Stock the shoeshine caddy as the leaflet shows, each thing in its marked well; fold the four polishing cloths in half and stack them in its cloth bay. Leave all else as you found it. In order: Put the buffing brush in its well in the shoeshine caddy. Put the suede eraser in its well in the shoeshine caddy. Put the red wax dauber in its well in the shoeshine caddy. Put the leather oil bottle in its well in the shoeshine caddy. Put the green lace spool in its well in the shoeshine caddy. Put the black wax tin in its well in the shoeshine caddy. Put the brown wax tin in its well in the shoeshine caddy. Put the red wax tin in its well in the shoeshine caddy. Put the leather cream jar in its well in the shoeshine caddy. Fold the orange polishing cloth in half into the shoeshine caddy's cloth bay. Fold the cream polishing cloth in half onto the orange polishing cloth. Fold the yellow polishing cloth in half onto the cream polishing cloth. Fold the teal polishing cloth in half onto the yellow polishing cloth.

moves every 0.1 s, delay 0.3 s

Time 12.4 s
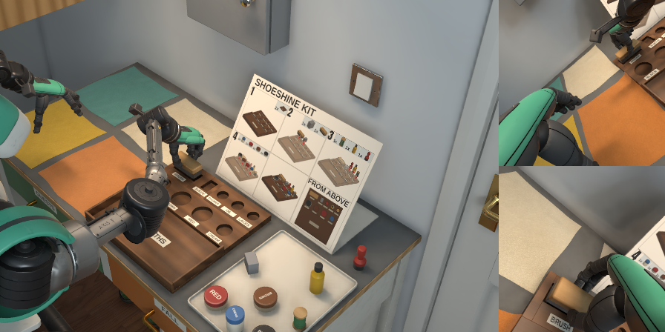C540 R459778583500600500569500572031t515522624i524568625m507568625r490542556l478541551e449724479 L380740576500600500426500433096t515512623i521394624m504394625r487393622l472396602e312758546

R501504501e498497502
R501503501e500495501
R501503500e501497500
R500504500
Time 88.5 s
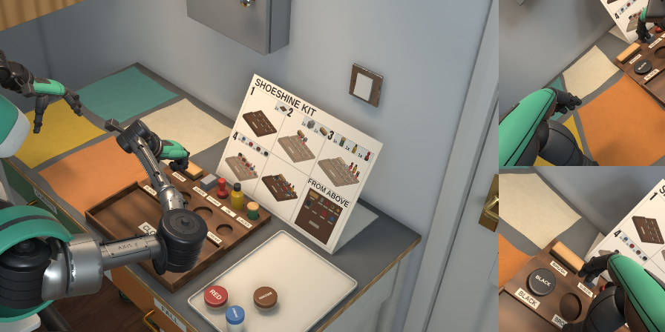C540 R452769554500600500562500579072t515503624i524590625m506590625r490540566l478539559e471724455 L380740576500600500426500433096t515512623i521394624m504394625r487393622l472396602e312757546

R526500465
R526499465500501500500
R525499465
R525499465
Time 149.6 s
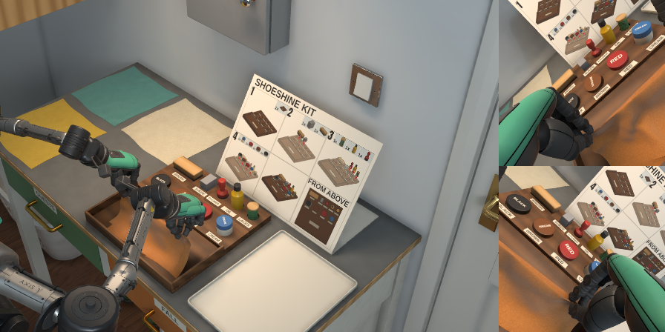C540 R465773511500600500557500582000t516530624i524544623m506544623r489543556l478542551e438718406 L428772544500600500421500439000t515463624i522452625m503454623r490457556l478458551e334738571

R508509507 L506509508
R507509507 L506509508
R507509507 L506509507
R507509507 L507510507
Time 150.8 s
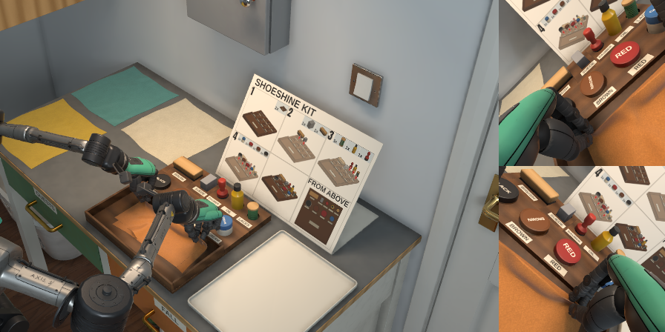C540 R473785519500600500557500582000t516530624i524544623m506544623r489543556l478542551e440724417 L436784553500600500421500439000t515463624i522452625m503454623r490457556l478458551e335740568

hold
hold
Rt501524492i496494497m499494496r500500501 Lt503477491i498509496m502505497r500500501l500500501
Rt500514497i499504501m500505500r500500503l500499501 Lt501489496i501496501m503496500r500501502l501502504
Rt499502500i501515502m500518502r501498508l501499504 Lt500504499i501487501m503484502r500501505l501502506
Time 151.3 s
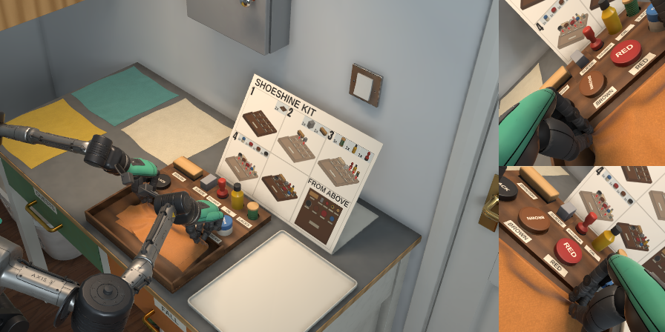C540 R473786520500600500557500582000t516530624i524544623m506544623r489543556l478542551e440725418 L437785554500600500421500439000t515463624i522452625m503454623r490457556l478458551e336740568

Rt499496501i500515501m500519502r500499506l501498505 Lt500510500i500487500m502484501r500502505l501502507
Rt498493501i499519500m500515500 Lt499514501i500484499m502482501r500501504l500501503
Ri501514500m500519502r500500502 Lt500509501i500490499l500500502
R502499502t500498500i499513500m499518502r500500502l500500502 Lt500503500i500495500m501490502r500500502l500500502
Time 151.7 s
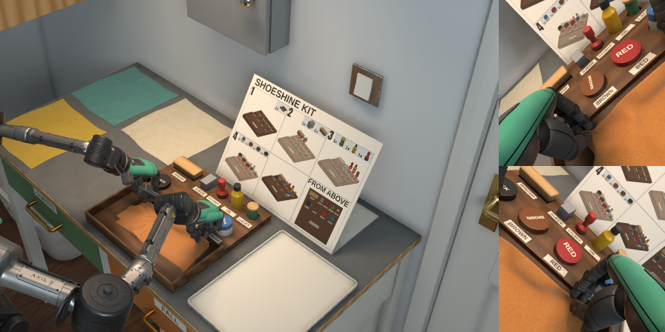C540 R473787520500600500557500582003t516534624i524553625m506552623r490541561l478541553e440725418 L436785554500600500421500439002t516462623i523445626m506445624r490458559l479460555e336740568

Ri500511501m499513502r500500502 Lm500491503r500500502
Ri500511502r500500502l500500502 Li501498501m500491503r500500502
R501502501m500504502r500499501l500500502 L502499502m500490503r500500502
Rm500501502r500499501 Li501497501
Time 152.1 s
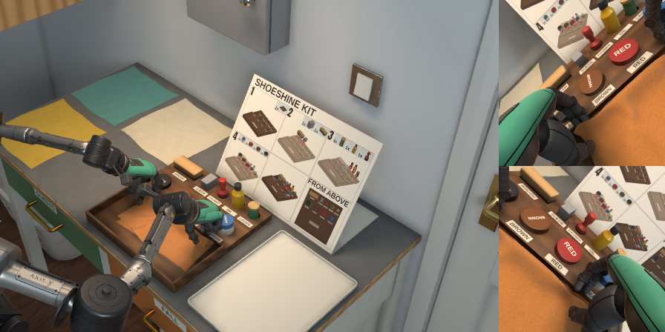C540 R473786520500600500557500582026t515527625i523566624m506570624r490541564l478540557e440725417 L436785553500600500421500439022t515473624i523435625m506437623r490459563l478461559e336741568

R500501501i500502501m501499502 L502498503m500489504r500501501
R500500501i500500501m501498502l501499501 L502497503r500501501
R500499500i500495500m501497501 L503495503m501489504
R500498500i500494500m500496500 L502495502m501490503
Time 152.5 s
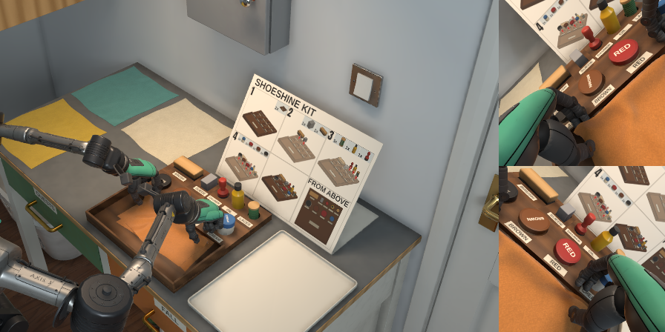C540 R474785520501600501557499582031t515527624i523573625m506573625r490540566l478540559e440725417 L436785553500600500421500439023t515473624i524434625m506436624r490459565l478461559e336741568

R500495500 L500495501i500501500
R500492500m500497499 L500493500m500498501
R499489500m500498499 L500490500m500505499
R499487500m500498499 L500487499m499508498e502493504
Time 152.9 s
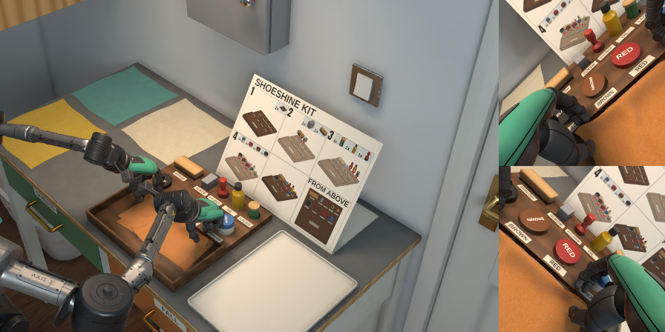C540 R474785520500600500557500582027t515527624i523568626m506569627r490540566l479539560e440725417 L437783554500600500421500439029t515473624i524432626m507427627r490460566l478461559e336740568

R500485500 L500484500
R500483500 L500483500
R500481500 L500482500m500502499
R500482500 L500482500
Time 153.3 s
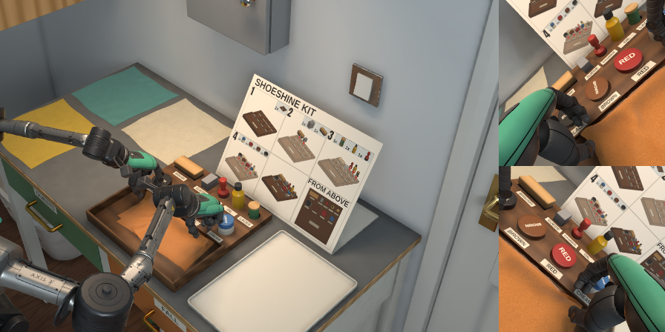C540 R474780520500600500557500582025t515527624i523567626m506567625r490540566l479539560e441723417 L437779554500600500421500439026t515473624i524433626m506431626r490460566l478461559e336738569

R500483500 L500483500
R500485500 L500485500
R500487500 L500487500
R500491500 L500491500
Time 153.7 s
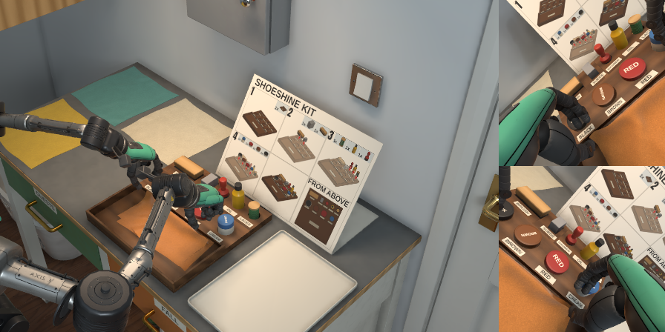C540 R474772520500600500557500582025t515527624i523567626m506567625r490540566l479539560e441721416 L437771554500600500421500439025t515473624i524433626m506434625r490460566l478461559e337736570

hold
hold
hold
B502503500
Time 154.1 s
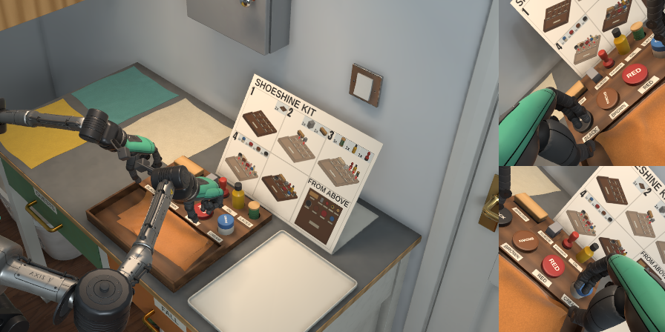C540 R474768520500600500557500582025t515527624i523567626m506567625r490540566l479539560e441720416 L437767554500600500421500439025t515473624i524433626m506434625r490460566l478461559e338734570

B508510500
L499500501 B516520499
R499500504500500500500 B523529499
B529536500
B532540500
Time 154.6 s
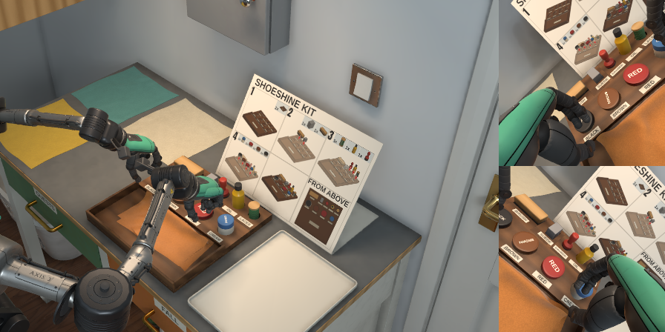C540 R474767521500600501557499582025t515527624i523567626m506567625r490540566l479539560e441720419 L437766555500600501421500439025t515473624i524433626m506434625r490460566l478461559e338734573

B532540499
B530537499
B526532499
B519524499
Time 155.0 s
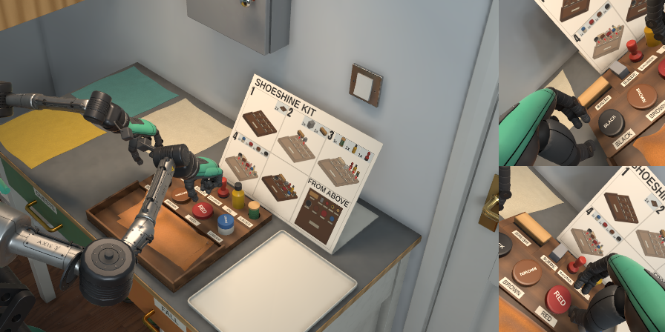C540 R472768541500600501557500582025t515527624i523567626m506567625r490540566l479539560e440720437 L435767575500600500421500439025t515473624i524433626m506434625r490460566l478461559e337734591

B511514500
hold
hold
hold
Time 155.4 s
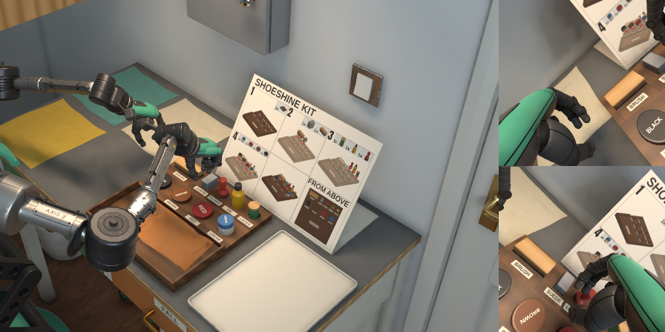C540 R471768559500600500557500582025t515527624i523567626m506567625r490540566l479539560e439720454 L434767593500600499421500439025t515473624i524433626m506434625r490460566l478461559e336734609

hold
hold
hold
hold
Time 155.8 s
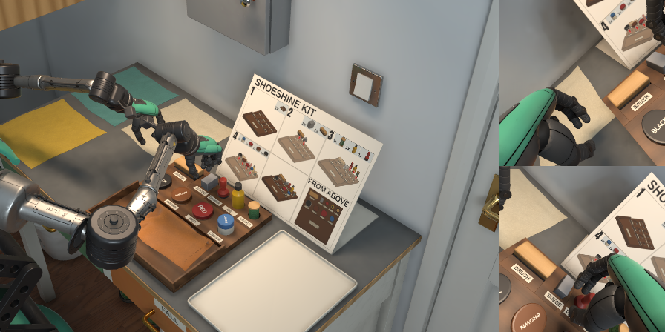C540 R471767559500600501557499582025t515527624i523567626m506567625r490540566l479539560e439720456 L434766593500600500421500439025t515473624i524433626m506434625r490460566l478461559e336734610

hold
R499499503t500495500i500504500m500505500 L499499503t500504500i500495499m500495500
R498500508 L498500508
R497500515500501500500t500496500 L497500516500501500500i500496500
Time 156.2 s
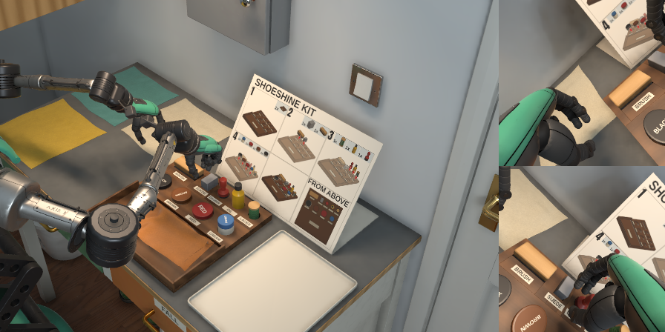C540 R471768559500600501557500582025t515527624i523567626m506567625r490540566l479539560e439720456 L434767593500600500421500439025t515473624i524433626m506434625r490460566l478461559e336734610

R496500521 L496500523
R494499528500501500500 L496499529500501500500
R493499531 L495499532500501500500
R493499532500501499500 L495499533
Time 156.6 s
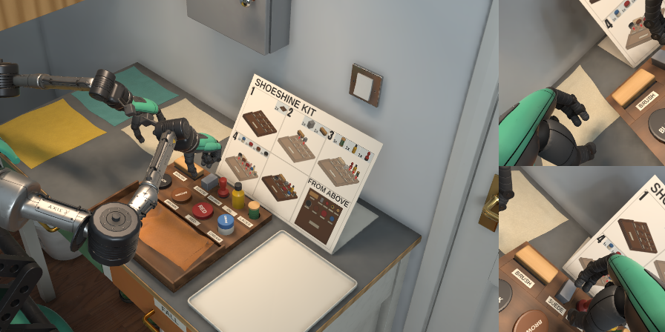C540 R471768563500600501558499582033t515522625i523571626m506571625r490540566l479539560e439721459 L434767597500600500420500440033t515477624i524429625m506429625r490460566l478461559e334734612

R493499532500502500500 L494500533500502500500
R493499532500502500500 L494500533
R493498532 L495499533
R493499531500501499500 L495499533500501500500
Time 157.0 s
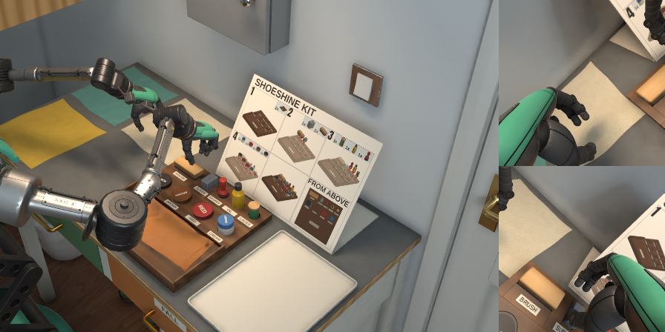C540 R468767576500600501559500581034t515522625i523571626m506571625r490540566l479539560e440723471 L432766610500600500419500441033t515477624i524428625m506429625r490460566l478461559e329733615

R493499531500502499500e496497531 L494499534500502500500e490493508
R493499532 L495499533
R494500532500501500500 L495499534500501499500
R497503532 L497502533
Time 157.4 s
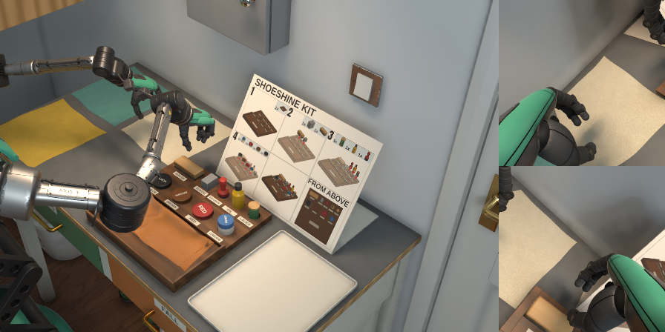C540 R465767589500600500560500580034t515522625i523571626m506571625r490540566l479539560e439725485 L429766625499600500418500443033t515477624i524429625m506429625r490460566l478461559e325731618

R500507531501501500500 L500506533500501500500
R503512529 L504511530
R505516526 L506515527
R505522520500500499500 L506521521
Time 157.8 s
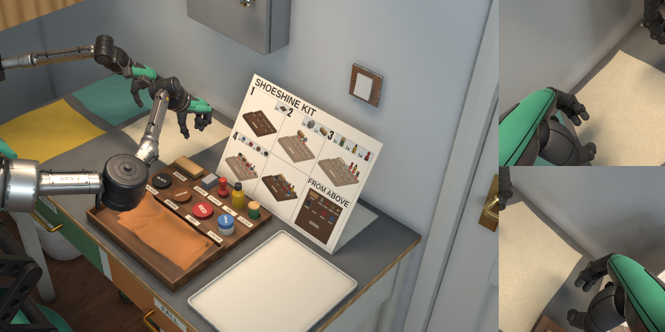C540 R463768603499600499562501579034t515522625i523571626m506571625r490540566l479539560e436724499 L428767639500600500417500444033t515477624i524429625m506429625r490460566l478461559e322729620

R504527513 L504526515
R502528506 L502528507
R501524501 L500525502
R500518499 L500517499
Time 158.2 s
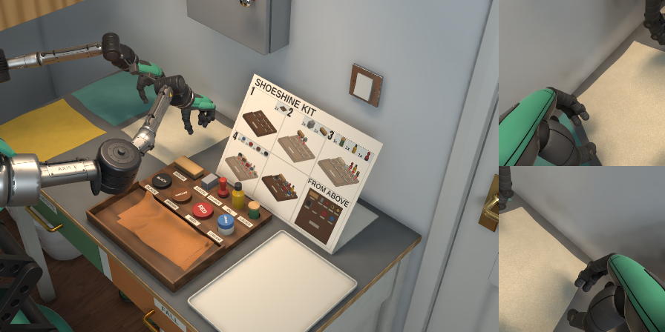C540 R464775615499600500562501578034t515522625i523571626m506571625r490540566l479539560e430724512 L430774651499600499416499445033t515477624i524429625m506429625r490460566l478461559e326729619

R500510500 L500510499
R500504500 L500505500
hold
hold
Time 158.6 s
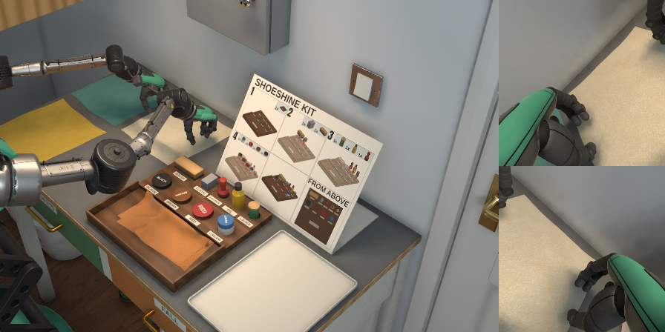C540 R465785616500600500562500578034t515522625i523571626m506571625r490540566l479539560e426728515 L430784653500600500417499445033t515477624i524429625m506429625r490460566l478461559e328732616

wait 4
L499499500
hold
hold
hold
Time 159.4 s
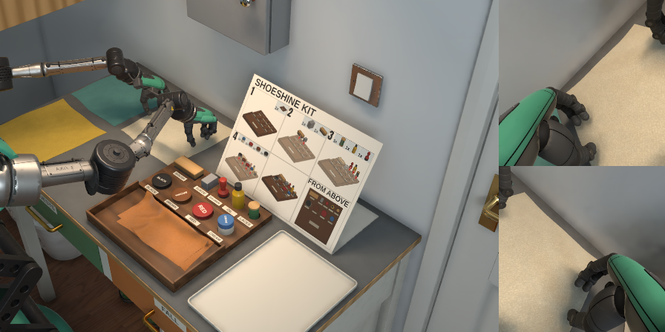C540 R465786616500600500562500578034t515522625i523571626m506571625r490540566l479539560e426728516 L430785653500600500417500445033t515477624i524429625m506429625r490460566l478461559e328733616

R500502500 L500501500
R500505500 L500504500
R499507500 L500507499
R499507500 L500507499
R500506500 L500506500
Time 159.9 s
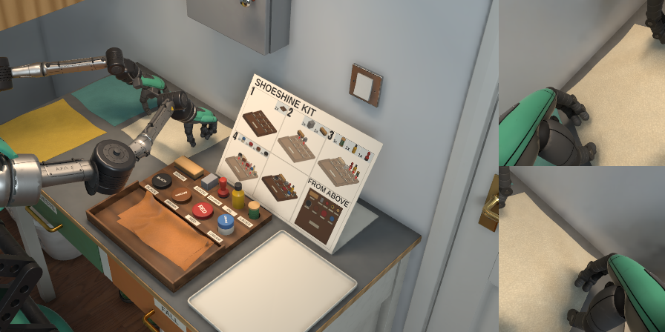C540 R465787616500600500562500578034t515522625i523571626m506571625r490540566l479539560e426728516 L430785653500600500417500445033t515477624i524429625m506429625r490460566l478461559e328733616

R500504500 L500505500
R500503500 L500504499
R500504499 L500503500
L500504500
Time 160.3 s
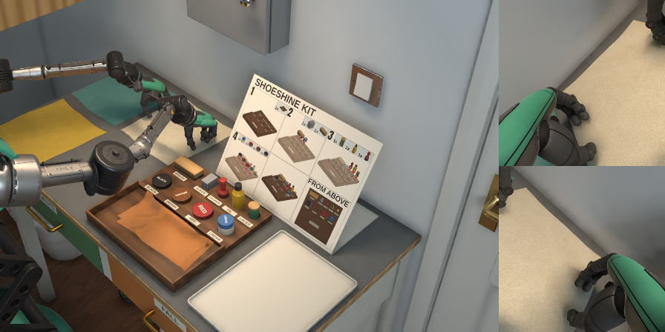C540 R465790616500600500562500578034t515522625i523571626m506571625r490540566l479539560e425729516 L430788653500600500417500445033t515477624i524429625m506429625r490460566l478461559e328734615

R500504500 L500504500500500500500
hold
L500505500
Lt500501501
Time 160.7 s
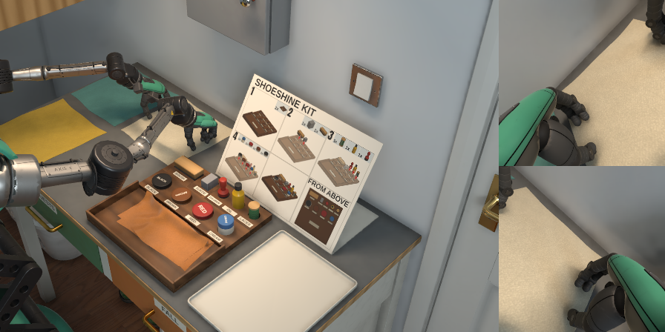C540 R465790616500600500562500578034t515523624i523571626m506572625r490540566l479539560e425730517 L430789653500600500417500445033t515477624i524429625m506429625r490460566l478461559e329734615

Lm501499501
hold
Li499500500
Rm500499500 L499505500
Lm500498500
Rt501499500
Rt500505500i500494500m500495500 Lt500494500i501505500m500505500
Lm500505500
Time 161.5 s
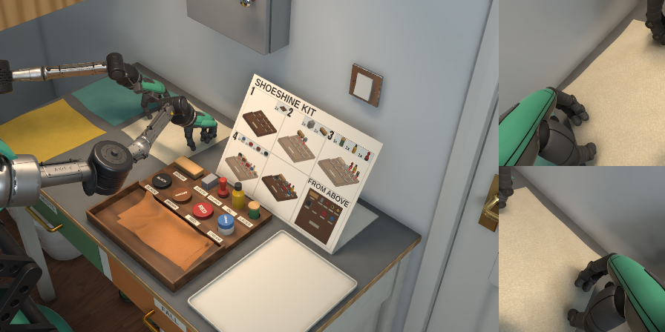C540 R465790616500600500562500578034t515523624i523571626m506571625r490540566l479539560e424730517 L430789653501600500417501445033t515477625i523429625m507429625r490460566l478461559e329734615

Ri500494500m500495500
Rt501506500i500493500m500495500 Li500506500m500505500
Ri500494500m500495500 L500504501t501498499i500505500m500505500
Rt501502500i500493500m500495500 Li500506500m500505500
Ri500493500m500495500 Li500506500m500505500
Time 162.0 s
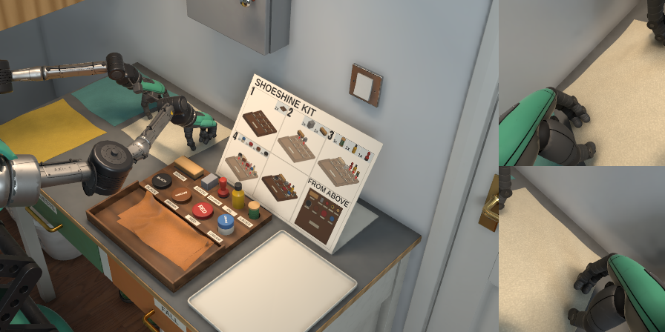C540 R465790616500600500562500578027t514524625i523565626m506567625r490540566l479539560e424730517 L430789653500600500417500445027t514475625i524433625m507433625r490460566l478461559e329734615

Ri500493499m500494499 L500505501i500507500m500505500
Ri500493499 Li499507499m500505500
Ri500493499m500495500 Li499502499m500505500
Rm500496500 Lm500505500
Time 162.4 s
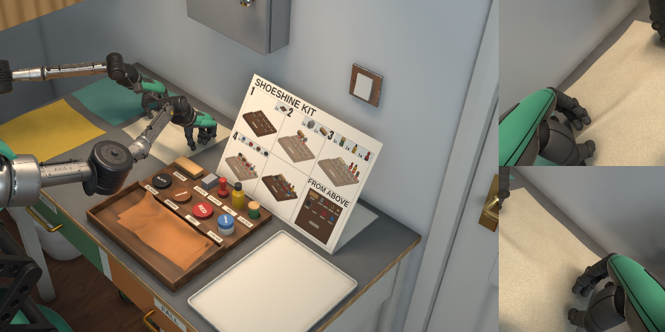C540 R465790616500600500562500578021t514524625i523558626m506561626r490540566l479539560e424730517 L430789653501600500417501445020t515473624i524437626m507438625r490460566l478461559e329734615

Ri500495499m500496500 L498505500m500506500
R501504500m500495500 Lm500505500
Rm500495500 Lt500496500i500502500m499502499
Rm500495500 Lt501486497i499507498m499505497r500500498l501500498
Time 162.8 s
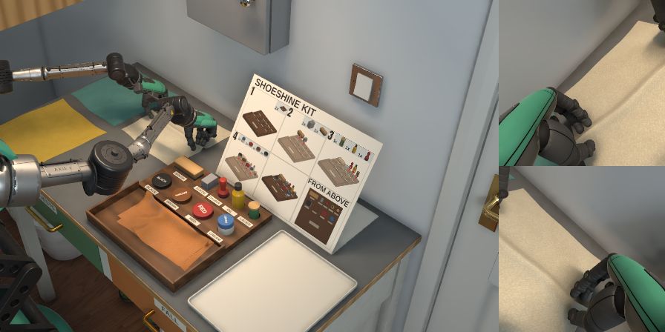C540 R465790616500600500562500578014t514524625i524551626m506555625r490540566l479539560e424730517 L431789653501600500417501445016t515473624i524441626m507444625r490460566l478461559e329734615

Rt501507499i499500500m500499500 Lt502477493i498512496m499509495r500500497
Rt501517497i498496499m499497498r500500499l500501499 Lt502476491i498513495m499511494l501500497
Rt502526493i497491496m499493495r500500497l500500497 L499504501i498510496r500500497
Rt503530490i496488495m499489494l501500497 Lr500500497l501500498
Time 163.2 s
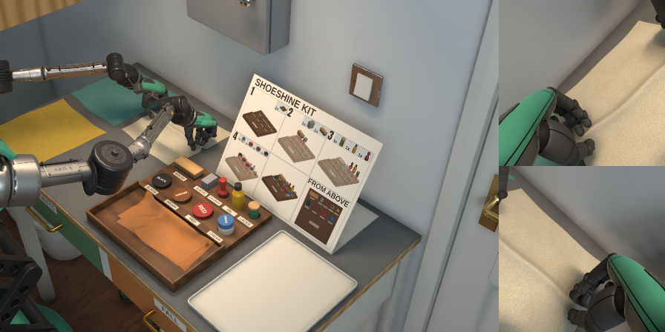C540 R465790616500600500562500578010t515523625i524548625m506549625r490540566l479539560e424730517 L430789653501600500417501445004t516466623i523444625m506449624r490460565l479461559e329734615

Ri497490495m499489494r500500497l501500497 L499505500t502483493i498510496m499510495l500500498
Ri497490495r500500497l501501497 Lt502482493r500500497l500500498
R501504499i500489495 Ll500500498
Rt503526490r500500497l500500498 Lr500499497l500499498
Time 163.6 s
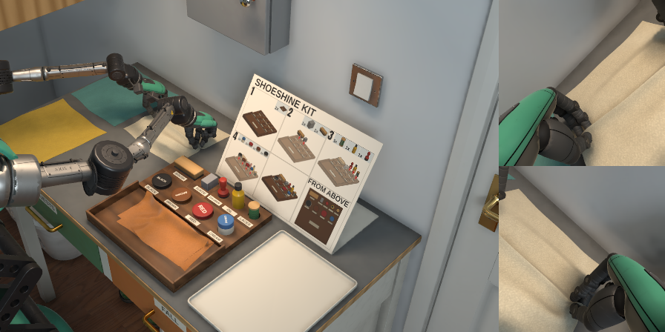C540 R465790616500600500562500578000t515531624i522545624m505548624r490540564l479539557e424730517 L430789653501600500417501445000t516462622i523446624m506450623r490460562l479460556e329734615

R500505500t502527490m498489494r500500497l500500498 Ll500499498
Rl500500498 Lr500499498l500499498
Rm498488494r500501497l500501498 Lr500499498
R500504500 Li498510496m501510495l500499499
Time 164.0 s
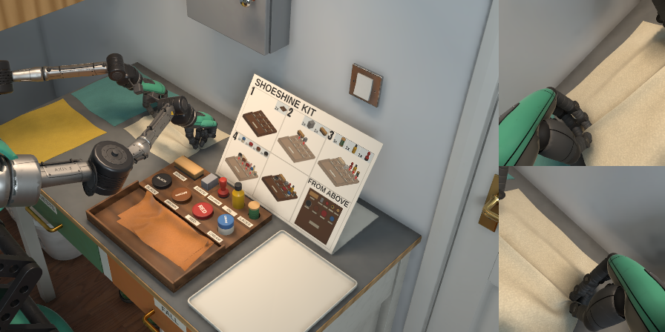C540 R465790616500600500562500578000t516532624i523545624m507548624r490540561l479540554e425730517 L430789653501600500417501445000t516462622i523447624m504451623r490460559l479460554e329734615

Rl500501499 Lr499499499l500499499
Rr500501499l500501499 Lr499498499
R500505500 Li498511496
Rr500501499 L498504501t502481492
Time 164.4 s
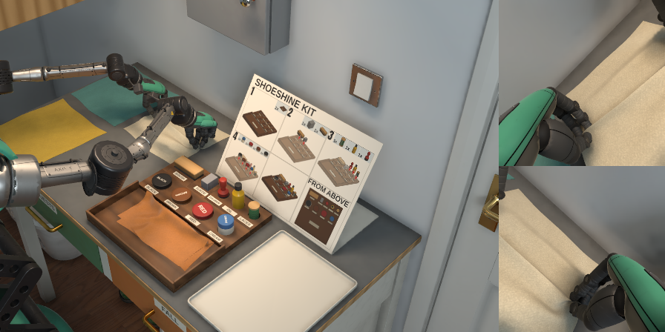C540 R465790616500600500562500578000t516532624i523545624m506547625r490541557l479540552e424730517 L430789653501600500417501445000t516462622i523447624m504451623r490459556l478459552e329734615

Rr499501499 Lm499510495
R500504500r499502499 L499505501t502480492m499511495
hold
Li497511496
Lt501479492
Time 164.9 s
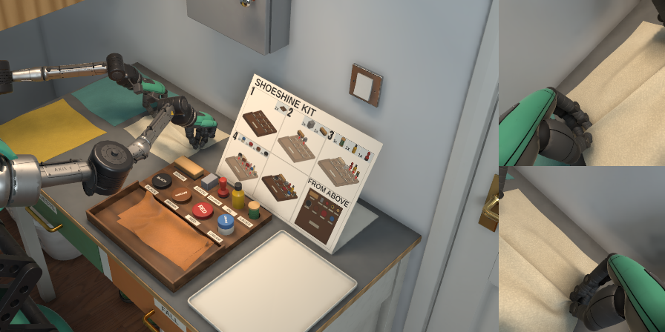C540 R465790616500600500562500578000t516532624i523545624m506547625r490542556l478541551e424730517 L430789653501600500417501445000t516462622i523448624m506451624r490457556l478458551e329734615

Li497511496
R500503500 L498504500t502478491i498512495m497511494
R500502500 L498502500t502477491
R500498500 L498499501m497512494
R500492499 L498493501
R500486499 L499486501
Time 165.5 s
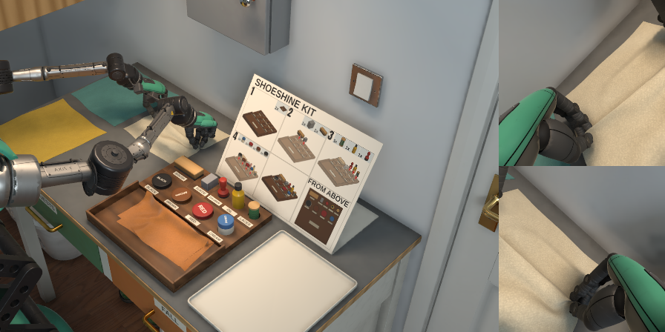C540 R465790616500600500562500578000t516532624i523545624m506547625r490543556l478542551e424730517 L430789653501600500417501445000t516463623i523448625m508452624r490457556l478458551e329734615

R500480499 L500479500m498512493
R501477499 L500476500t501476490
R500475499t502526490m499490494 L500474500
R500474500 L500473501
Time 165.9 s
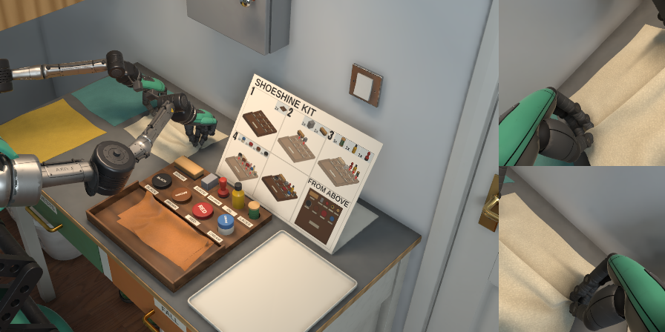C540 R465787616500600500562500578000t516532624i523546624m506547625r490543556l478542551e426729516 L430786653500600500417500445000t517463623i525449625m507453625r490457556l478458551e328734616

R500473500 L500473501
R500473500 L500472500
R500473499 L500472500500500501500
R500473499 L500472500
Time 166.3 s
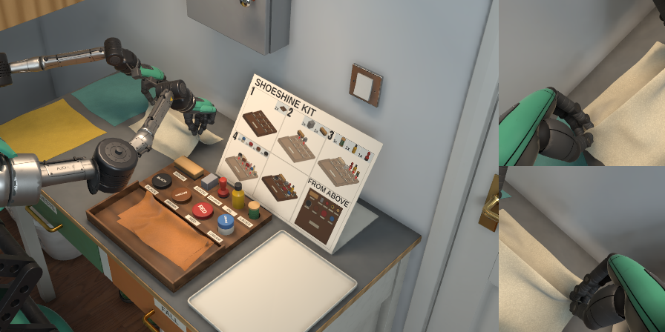C540 R465776616500600500562500578000t516534624i523546624m506544624r490543556l478542551e428725514 L430776653500600500417500445000t517463623i525449625m506453625r490457556l478458551e327730617

R500474500 L500473500
R500474500e503486501 L500473500
R499473499 L499473499
R499474496 L499473496m498513493e500487504
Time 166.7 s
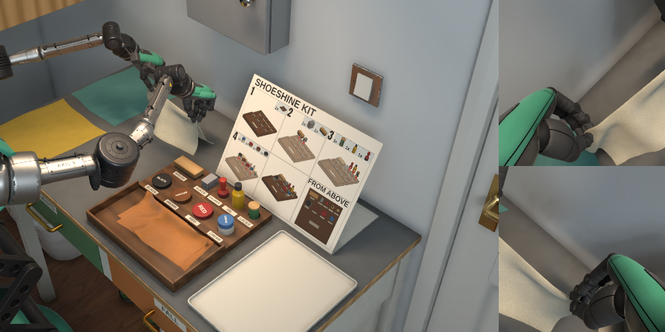C540 R465765616500600500562500578000t516534624i523546624m506544624r490543556l478542551e430721514 L430764653500600500417500445000t517463623i525449625m506453625r490457556l478458551e328726619

R498476492 L498476491
R497479486 L496480485
R496484481 L494486479i496512495
R495491477 L493492475499499500500
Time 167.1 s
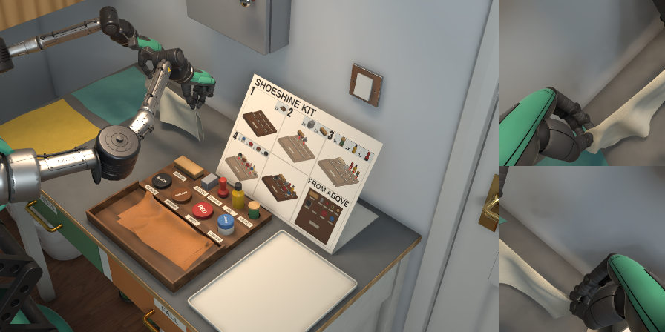C540 R465753616500600500562500578000t516534624i523546624m506544624r490543556l478542551e431716514 L430752652500600500417500445000t517463623i525449625m506453625r490457556l478458551e329721620

R494496474 L493497474
R494499474500499500500 L493500474500499501500
R494501474 L493501473
R494501474499499501500e508501474 L493500473
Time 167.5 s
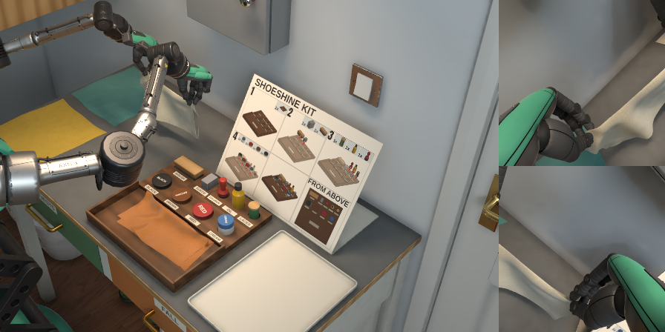C540 R463747608500600500562500578000t516534624i523546624m506544624r490543556l478542551e435716506 L428745644500600500417500444000t517463624i525450625m506453625r490457556l478458551e326720622

R494500473499499501500 L493500474
R494499474 L493500474
R494501474 L493500473499499500500
R494501474500499500500 L493500473e498501500
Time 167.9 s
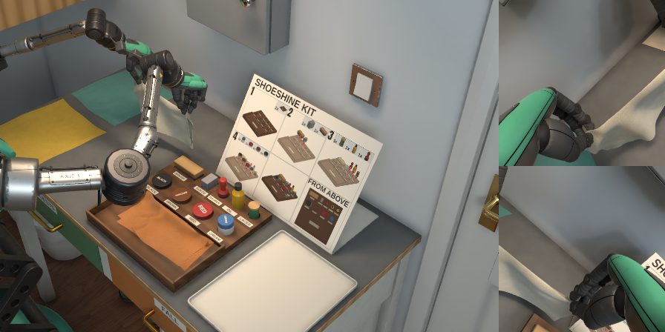C540 R460746597501600500561499579000t516534624i523546624m506544624r490543556l478542551e439718494 L425745633499600500418500443000t517463624i526450625m506453625r490457556l478458551e323723622

R493500474 L493500474
R493500474499499501500 L493499474
R494501474499499501500 L493500474500499501500
R495500474 L493499474
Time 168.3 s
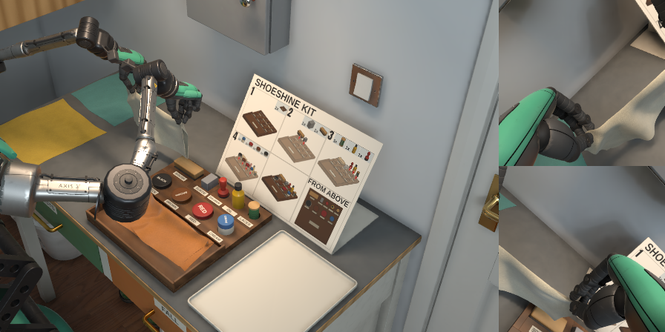C540 R458746586501600501561499579000t516534624i523546624m506544624r490543556l478542551e441719483 L422746621500600500418500442000t517463624i526450625m506453625r490457556l478458551e322725622

R494500474 L493499473
R494500474 L493500473500500500500
R494500474499499500500 L493500474
R494500474 L493500474500499500500
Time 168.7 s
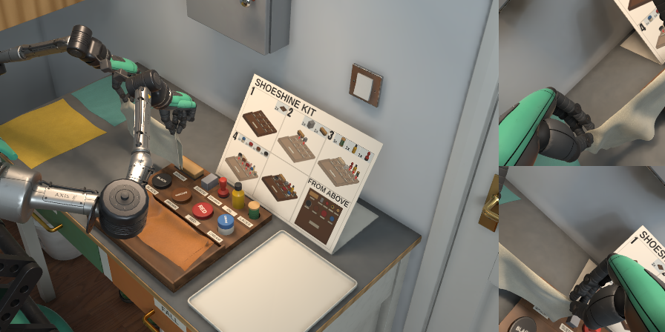C540 R455746575500600500560499580000t516534624i524546624m506544624r490543556l478542551e441719471 L419745610499600500419499442000t517463624i526450625m506453625r490457556l478458551e323726621

R494500474500499501500 L493500474
R494500474500499501500 L493500474e507500497
R494499474 L493499474
R494500474499499500500 L493499473
